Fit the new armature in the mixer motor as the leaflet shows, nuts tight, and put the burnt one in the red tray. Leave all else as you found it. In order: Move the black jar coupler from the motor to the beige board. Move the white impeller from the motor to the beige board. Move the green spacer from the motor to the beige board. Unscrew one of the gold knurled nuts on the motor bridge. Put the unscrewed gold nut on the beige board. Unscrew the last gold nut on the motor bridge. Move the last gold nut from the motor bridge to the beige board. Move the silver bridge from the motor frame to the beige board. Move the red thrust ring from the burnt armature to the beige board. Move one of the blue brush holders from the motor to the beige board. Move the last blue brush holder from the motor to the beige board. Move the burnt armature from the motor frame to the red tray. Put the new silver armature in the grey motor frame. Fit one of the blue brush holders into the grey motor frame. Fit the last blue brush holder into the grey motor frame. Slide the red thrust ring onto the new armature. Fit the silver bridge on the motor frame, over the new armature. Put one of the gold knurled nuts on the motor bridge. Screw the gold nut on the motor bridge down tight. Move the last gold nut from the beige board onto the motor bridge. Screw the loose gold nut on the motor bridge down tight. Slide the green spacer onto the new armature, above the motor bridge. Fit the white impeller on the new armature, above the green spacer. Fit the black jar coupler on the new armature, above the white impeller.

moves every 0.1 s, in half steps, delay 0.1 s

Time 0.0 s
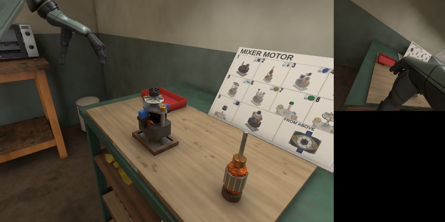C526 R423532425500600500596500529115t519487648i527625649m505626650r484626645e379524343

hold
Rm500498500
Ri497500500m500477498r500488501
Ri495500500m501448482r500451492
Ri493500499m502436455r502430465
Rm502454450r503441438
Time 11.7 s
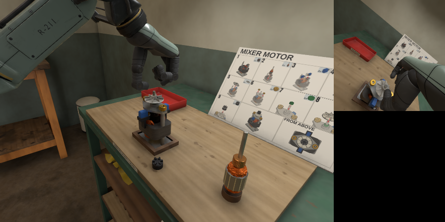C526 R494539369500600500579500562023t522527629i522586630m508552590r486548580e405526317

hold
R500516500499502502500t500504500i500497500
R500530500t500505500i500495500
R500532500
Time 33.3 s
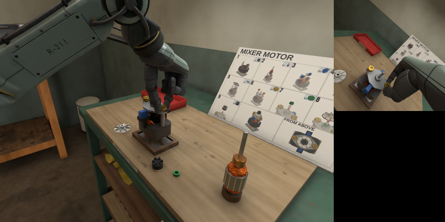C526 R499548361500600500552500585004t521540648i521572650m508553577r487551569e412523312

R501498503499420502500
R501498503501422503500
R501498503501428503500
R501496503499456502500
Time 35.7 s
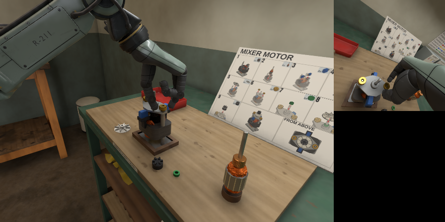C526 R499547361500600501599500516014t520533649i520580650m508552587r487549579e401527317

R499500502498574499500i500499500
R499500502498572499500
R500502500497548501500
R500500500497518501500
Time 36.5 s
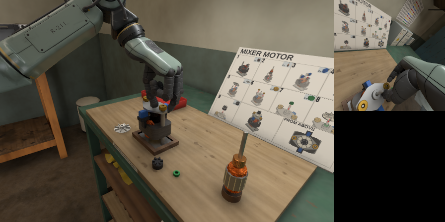C526 R499547361500600500592500460014t520533649i521579650m508553589r487549580e404524325

R499502502t500503500i500497500
R500504500t499505500i500495500
Ri500495500
Rt500505500i501495500
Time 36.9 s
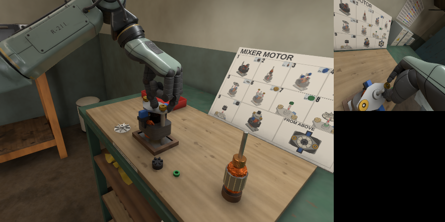C526 R499548361500600500592500460009t519537649i521576650m508553589r487549580e404524325

Rt500505500i501495500
R500500500500496500500t501503499i501496499
R500500500500470500500t501508497i501491497m500500497r500500497
R502500501500440500500t501514495i502486495m500500496r500500496
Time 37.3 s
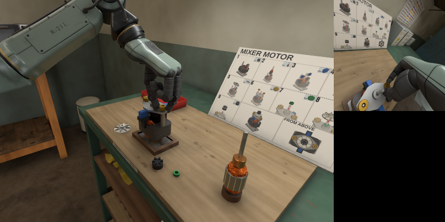C526 R499547361500600500594500465006t519538649i521574651m508553589r487549580e403525323

R502500501500430500500i502485495
R500498500500430500500t502515496m500500496r500500497
R500500500502430501500m500500496r500500497
R502500501502428501500i502485495m500500496r500500497
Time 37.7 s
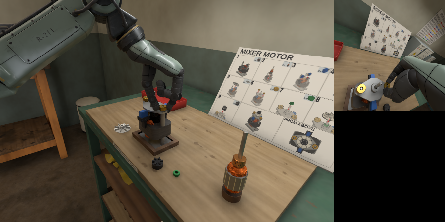C526 R499548361500600499599500517004t519540648i521573650m508553584r487549575e401527316

R500498500502428501500m500500496r500501497
R500498500502430501500m500500496r500501497
R501500503502428501500
R501500503502426501500m500500497r500501497
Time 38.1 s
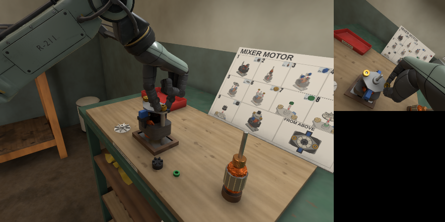C526 R499548361500600499575500567004t519539648i521572650m508553579r487550571e407525313

R499500502502424501500
R499500502500422500500
R501500503500420500500m500501499r500501498
R501498503501422503500
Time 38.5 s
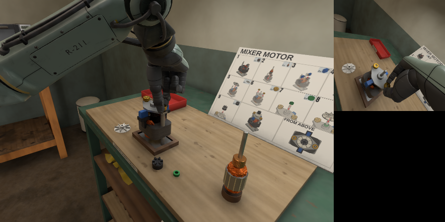C526 R499548362501600500524500597005t519539649i521572650m508553577r487551569e420519313

R499498502499430502500
R499500502500456500500
hold
R500498500
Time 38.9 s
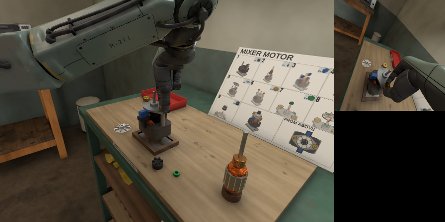C526 R499548362501600500481500598005t520539649i521572650m508554576r487551567e429513314

hold
R500500500499500502500t501513497i502489497
R500500500500496500500t501505499i501496499
R500498500500494500500t500499500i500501500
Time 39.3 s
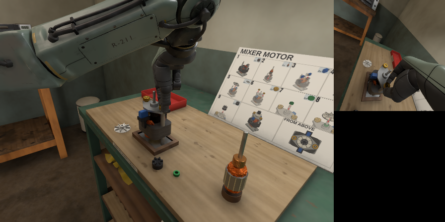C526 R499547362500600500481500598005t520539649i521572650m508554576r487551567e429512314

hold
R499500502500502500500t500499500
R500500500500528500500t500499500i500500499
R500500500500558500500t500498500i499503500
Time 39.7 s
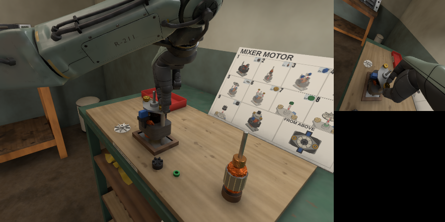C526 R499547362500600500483500598009t520536649i521574650m508554576r487551567e428514314

R498498499500574500500t500496499i499505500m500500502r500499503
R496498499500580500500i499505500m500501505r500497507
R498500499500582500500t500498500m500499506r500497508
R501502498499578497500i500501500m500498509r500498507
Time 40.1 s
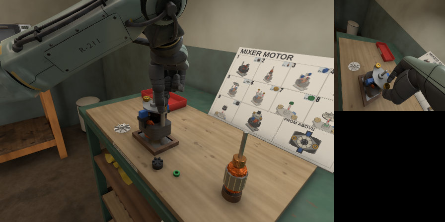C526 R499547362499600500539500592015t520533648i520579650m508554579r487549572e413523312

R501500498499576497500r500500506
R498500499500574500500m499500506
R498500499498572499500
R500500500499572497500m500500502r500500501
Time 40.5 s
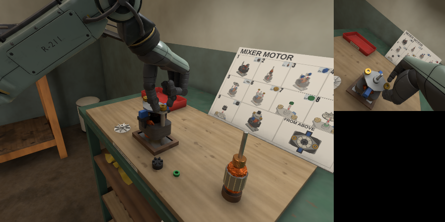C526 R499547361499600501584500555014t519533649i521579650m508552588r487548579e403527314

R497500501499572497500
R497500501498572499500m500500501
R500500500497572501500
R500500500498574499500
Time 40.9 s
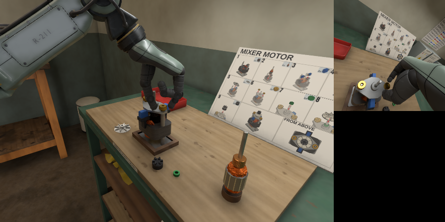C526 R499547361500600501600500502014t519533649i521579650m508552589r487548580e401526319

R500500500498572499500
R499500502497548501500
R499498502
hold
